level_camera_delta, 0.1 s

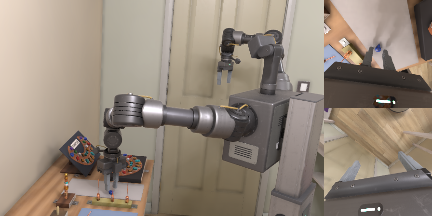R 387 285 1952, 0 100 0, -62 0 -78, 110. L -162 637 1236, 0 100 0, 71 0 71, 27. Base. Camera 670, 2 23 97, 100 -7 0

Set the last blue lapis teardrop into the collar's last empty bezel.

R500500500 L500504500500499500500 B500500500
